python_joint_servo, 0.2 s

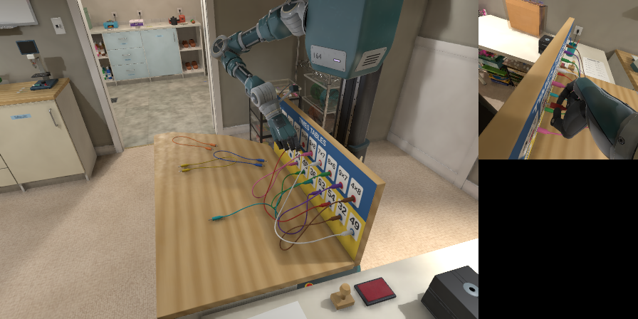R joints 43 60 -100 137 48 -35 18, 171 -16 175, -37 15 -92, 36 93 0, 1, tips 18 34 106, 19 56 108, 6 45 63, -10 43 56, -22 42 51. Torso joints 858. Base. Camera 771 601 689, -43 -72 -55, -85 53 -4
arm.servo_j([0.748, 1.047, -1.738, 2.392, 0.833, -0.603, 0.313])
arm.gripper.move(0.001)
arm.move_thumb(0.018, 0.034, 0.106)
arm.move_index(0.019, 0.056, 0.108)
arm.move_middle(0.006, 0.045, 0.063)
arm.move_ring(-0.010, 0.043, 0.056)
arm.move_little(-0.022, 0.042, 0.051)
torso.move(0.858)
base.move(0.000, 0.000, 0.000)

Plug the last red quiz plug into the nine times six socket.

arm.servo_j([0.732, 1.045, -1.735, 2.400, 0.807, -0.610, 0.329])
arm.gripper.move(0.000)
arm.move_thumb(0.019, 0.039, 0.104)
arm.move_index(0.020, 0.051, 0.106)
